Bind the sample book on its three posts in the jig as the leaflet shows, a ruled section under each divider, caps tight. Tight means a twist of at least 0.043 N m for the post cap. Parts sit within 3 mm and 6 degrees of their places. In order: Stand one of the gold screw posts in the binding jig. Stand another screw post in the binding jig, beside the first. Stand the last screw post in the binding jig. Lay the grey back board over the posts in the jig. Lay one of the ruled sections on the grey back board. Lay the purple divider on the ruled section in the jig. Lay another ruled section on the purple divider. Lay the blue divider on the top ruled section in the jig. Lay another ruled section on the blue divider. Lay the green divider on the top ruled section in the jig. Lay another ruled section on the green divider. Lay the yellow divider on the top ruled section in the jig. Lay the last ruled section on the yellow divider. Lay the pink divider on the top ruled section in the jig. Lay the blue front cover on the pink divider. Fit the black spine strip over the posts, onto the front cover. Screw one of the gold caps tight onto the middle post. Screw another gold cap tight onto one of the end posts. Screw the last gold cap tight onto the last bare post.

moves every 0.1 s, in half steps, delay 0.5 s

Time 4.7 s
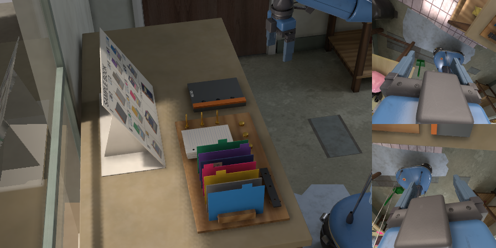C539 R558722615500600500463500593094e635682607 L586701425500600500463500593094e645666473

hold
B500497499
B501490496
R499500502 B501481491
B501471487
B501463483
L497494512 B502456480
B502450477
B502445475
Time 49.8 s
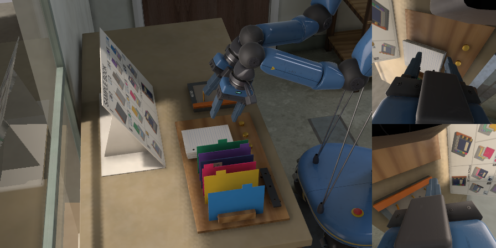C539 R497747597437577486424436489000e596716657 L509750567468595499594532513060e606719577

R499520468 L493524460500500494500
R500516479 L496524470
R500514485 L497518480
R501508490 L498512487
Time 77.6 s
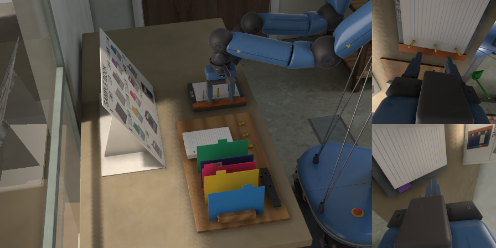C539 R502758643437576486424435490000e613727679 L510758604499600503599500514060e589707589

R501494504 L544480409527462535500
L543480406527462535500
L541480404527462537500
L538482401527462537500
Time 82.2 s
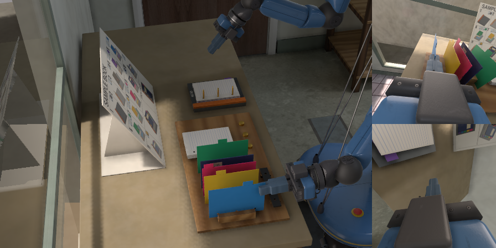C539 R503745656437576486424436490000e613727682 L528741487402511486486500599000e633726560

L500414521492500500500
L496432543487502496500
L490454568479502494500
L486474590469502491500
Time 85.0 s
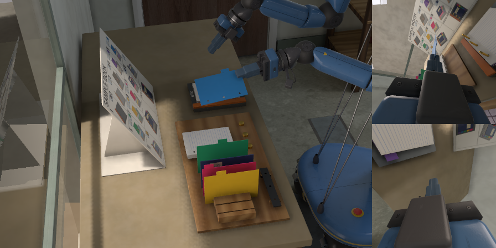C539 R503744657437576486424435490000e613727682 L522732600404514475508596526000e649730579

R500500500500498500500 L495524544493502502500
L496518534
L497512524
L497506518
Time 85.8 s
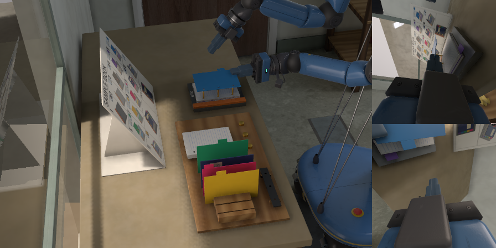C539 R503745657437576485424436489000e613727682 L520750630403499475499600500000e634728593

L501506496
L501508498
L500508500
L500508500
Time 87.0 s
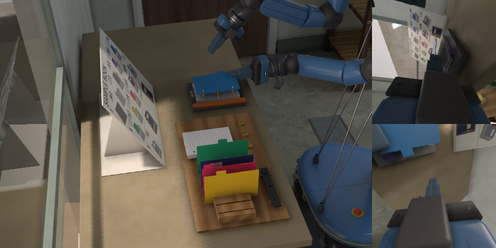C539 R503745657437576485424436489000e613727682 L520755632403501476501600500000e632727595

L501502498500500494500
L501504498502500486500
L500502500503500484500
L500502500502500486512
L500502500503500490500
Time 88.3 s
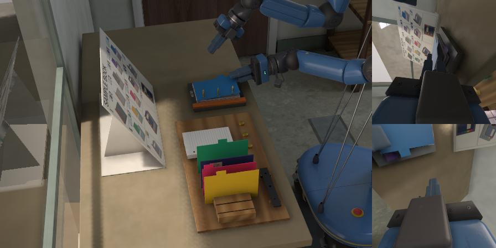C539 R503745657437576485424436489000e613727682 L520757632404513476513599501012e633727594

L522500532500514500500
L521496529500514500500
L517492507502510494500
R501498496 L511488483502504488500
R499500481 L511478455504502478500
R499500462 L512472433505500468540
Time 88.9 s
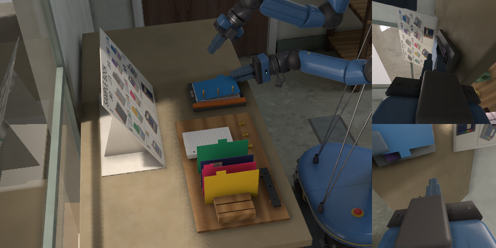C539 R503745657437576485424436489000e613727682 L522757635403513480513599501012e634728593

R497500441 L505472412508500461540
R496502424 L494478400509500455540
R496502415 L482488399507500454540
R495502411 L473498400507500456531
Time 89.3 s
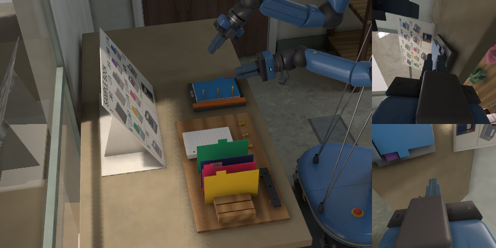C539 R503744656437576485424436489000e613727682 L525756637403518487518598500012e639729589

R493502410 L467502400507500456500
R493504410 L466502398507500456500
R493506410 L468504399507500456500
R491506410 L467504400507500456500
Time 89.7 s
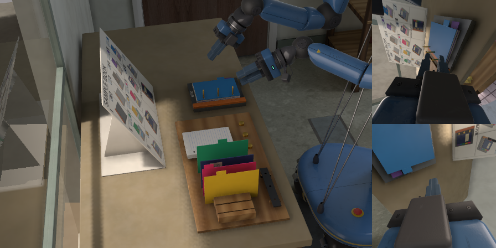C539 R503745644437576485424436489000e610726678 L526750618412546489546589506029e645730582

R491508410 L465504400507500456500
R489510411 L466502398507498456500
R486512412 L468502399507498456500
R486512412 L467502400506500458500
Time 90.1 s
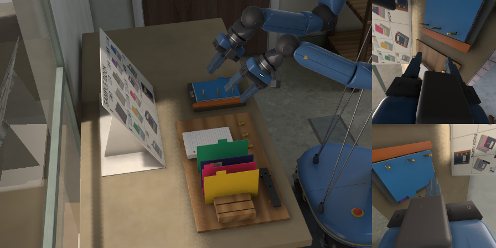C539 R501746624437576486424436489000e605724670 L519750595432573492572568510060e634729583

R487512419 L471502408508500461500
R487514425 L473502415506498464500
R490518435 L479508425504498472500
R494522444 L484518435501500482500
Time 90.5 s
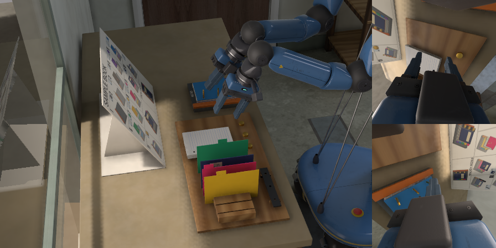C539 R498748604437576486424436489000e598718660 L511751573460592497591540513060e611722578

R496522457 L490526449501500490500
R499520468 L494526465
R499516481 L495520475
R502512488 L496514484
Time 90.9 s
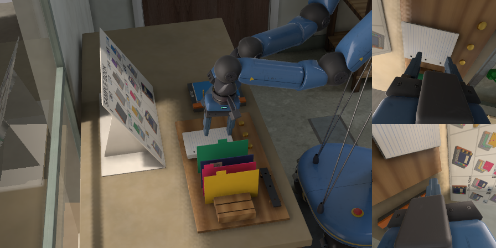C539 R495751586437576486424436489000e591709648 L504752552490599502599510514060e587705567

R502506492 L498508491
R501502498
hold
hold
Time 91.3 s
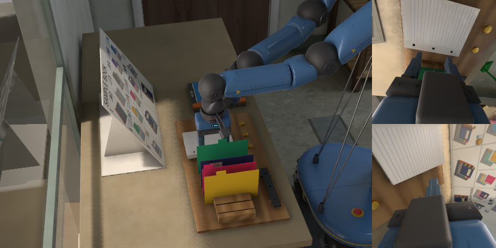C539 R494756575437576486424435489000e587702640 L501757540500600504599499514060e578693560

hold
R500506500 L499506502
R499512498 L498512501
R499512498 L498512501
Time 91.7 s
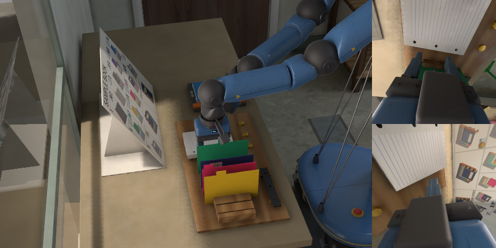C539 R494758574437576486424435489000e586700638 L501759538500600503599500514060e577691559

R501508496 L499508504
R502504494 L498502508
R502500492 L499500510
R503498490 L500500508
R502498492 L500500508
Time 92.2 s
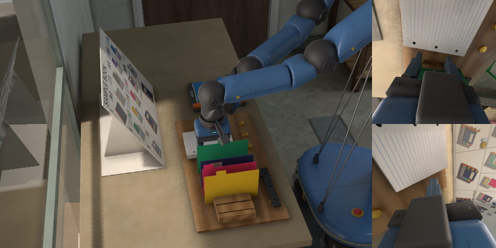C539 R493759573437576485424435489000e585699638 L500761538500600503599500514060e576691559

R502498492
R502498492498500499500
hold
hold
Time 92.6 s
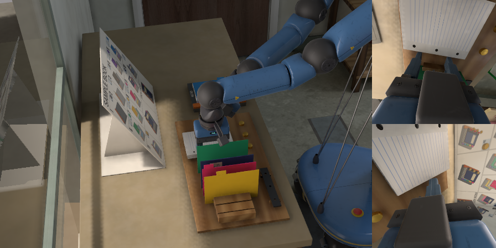C539 R493761572437576485424435489000e585697636 L500762539500600503599500514060e576690559

R502486499 L500488513
R503474505 L501476519
R504468516 L502468530
R507466527 L502466542
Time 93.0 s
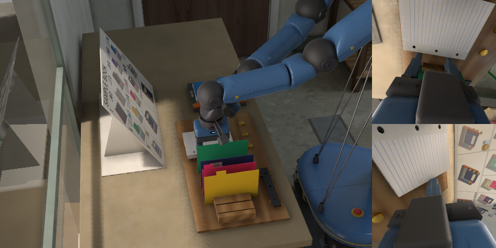C539 R493761572437576486424436489000e584696636 L500762539500600503599500515060e576691559

R508472542 L506474558
R512480558 L510482572
R514484573 L512484587502502499500
R515484582 L513484598
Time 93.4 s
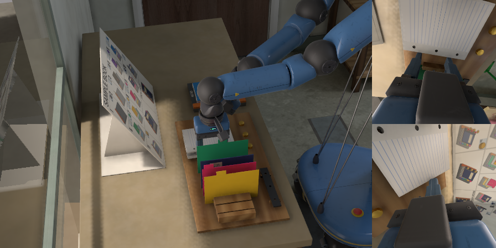C539 R494757573437577487424436489000e585698637 L500759541500600502599500515060e577692560

R516484586 L513484602
R515484588 L513484604
R515486590 L513486604
R515490588 L515492605
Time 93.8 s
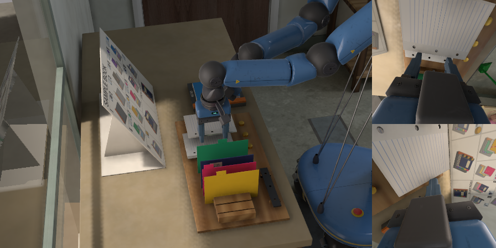C539 R495752585437577487424436489000e590708646 L502754553500600502599500515060e580698566

R515496588 L513496602
R514500586 L512500600
R511502574 L509502588
R509504561 L507504575
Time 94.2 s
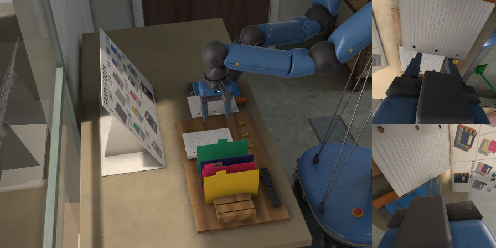C539 R499749606437576486424436489000e598718659 L505750574500600502599500515060e584703575

R505506545 L503504559
R503504532 L500504548
R502502521 L500502535
R500502513 L500500527
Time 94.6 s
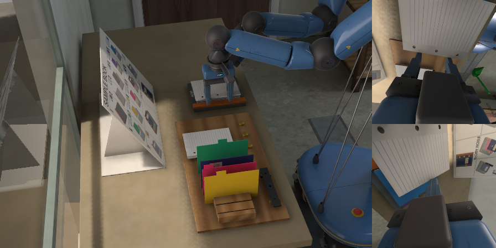C539 R502749626437576486424436489000e605724671 L508750594500600502599500515060e586705585

R501502504 L501500519
hold
hold
hold
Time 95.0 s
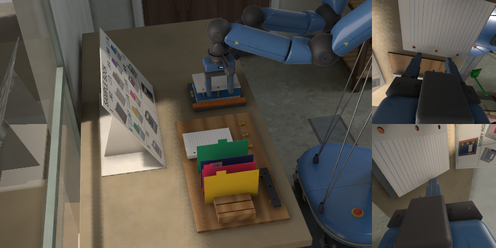C539 R503750637437576486424436489000e610726676 L509751604500600502599499515060e587705590

hold
R502498492498500499500 L498500506
R502500492 L498502506502504501500
R502504492 L498504506
R502508492 L500506506
R500508492 L500506506
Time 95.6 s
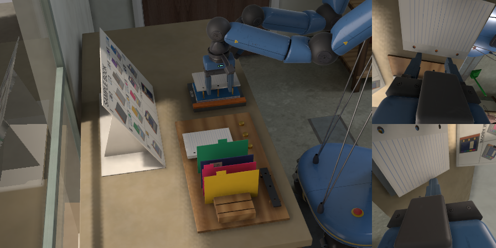C539 R503750639437577487424436489000e611726677 L509752606500600502599500515060e587705591

R500506494 L500508508
R500508494 L500510508
R502510492 L500510506
R502512492 L500512506
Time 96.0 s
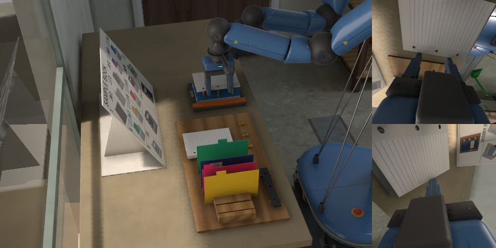C539 R503751639437577487424436489000e611726677 L509752606500600502599499514060e587705591

R500516492 L500516508
R500518494 L500518508
R502516494 L500516508
R502514492 L500514506
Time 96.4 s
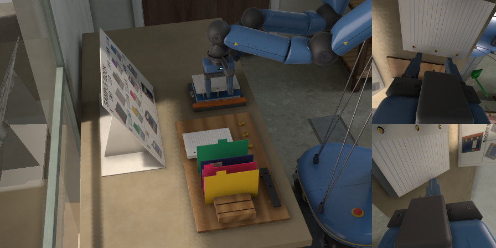C539 R503753639437577487424436489000e611726677 L509754606500600502599500514060e587705591

R502512492 L500512506
hold
hold
L500498508
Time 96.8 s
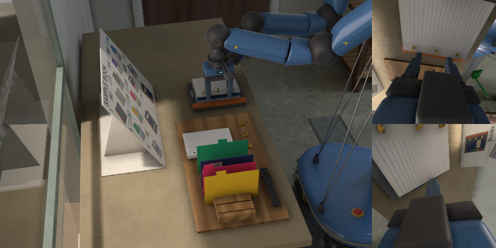C539 R502757638437577487424436489000e611727677 L509758606500600502599499514060e587705591

hold
hold
R501498498 L501498502
R499498504 L501496496
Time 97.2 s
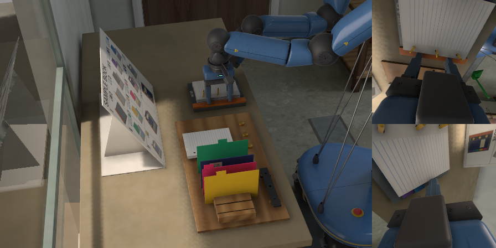C539 R503760638437577487424436489000e612727677 L509761606500600502599499514060e587705591

R498494512 L502492492
R498488520 L505486489502500501500
R497474532 L510470488
R498462543 L513456485502498501460
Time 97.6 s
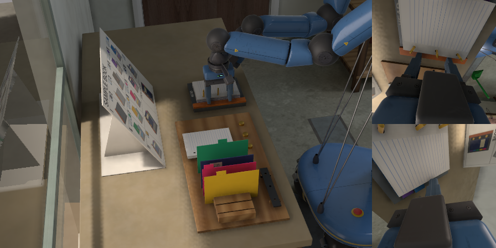C539 R503760638437577487424436489000e612727677 L509761606500600502599500514060e587705591

R503452553 L517452478505494506460
R506448558 L521458471509488513460
R507458548 L528470462517478522500
R505472531 L533478453522470530500
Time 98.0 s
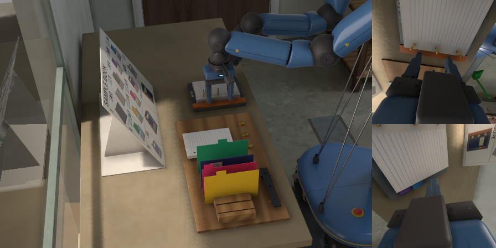C539 R502758641437577486424436490000e612727678 L509759605500600503599500513060e588706590

R504486516 L537482446525464535469
R501496504500500500500 L540482443528460538500
L539482441530460538500
L537482438530460540500
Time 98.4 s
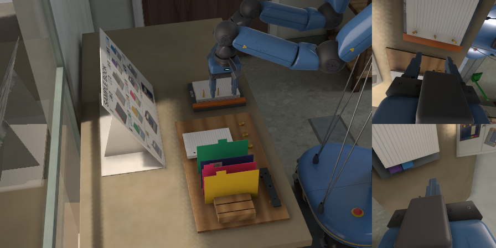C539 R503748652437577486424436490000e613727681 L513749600494600507598505518059e593711587

L533484437530460540500
L529490431530460540500
L522494425530458540500
L517498422530458540500
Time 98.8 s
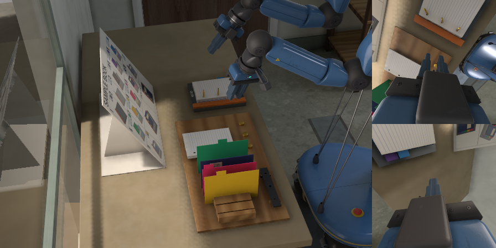C539 R503745656437577486424436490000e613727682 L520745589466592520586522546018e614723579

L513502420528460540500
L511506416528458540500
L505510412528458540500
L501512413528460540500
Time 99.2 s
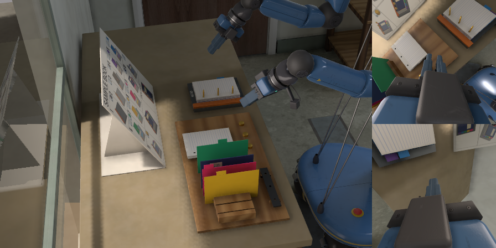C539 R503745656437577486424436490000e613727682 L528741574434571524560530574013e638729578

L501512421525466535500
L499512433519470527500
L496512449513478519500
L497508462510484515500
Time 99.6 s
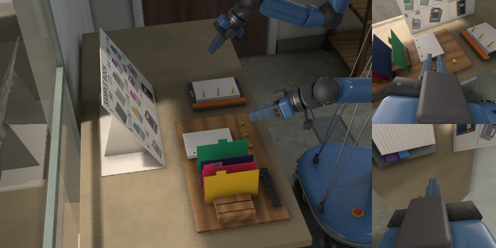C539 R503745656437577486424436490000e613727682 L531741557411544513525523594013e654729583

L500504473507488511500
L501504484505492506500
L500502492
hold
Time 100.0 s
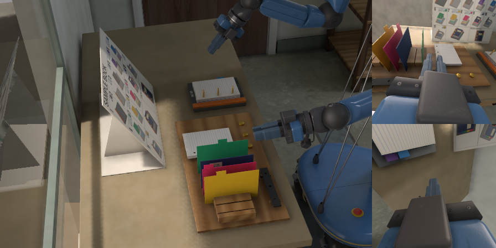C539 R503745656437577486424436490000e613727682 L530744540402519495496508600013e656729585

hold
hold
hold
L482502499
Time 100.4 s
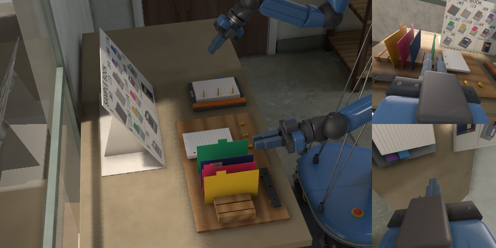C539 R503745656437577486424436490000e613727682 L530745533402511486486501599013e655729584

L466504496
L461504497501500502500
L465504498
L480500496
R502498501
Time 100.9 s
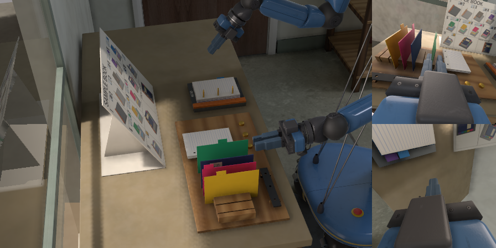C539 R503745656437577486424436490000e613727682 L530745533402511486486501599013e655729584

L502500501
L502500501500500500486
hold
hold
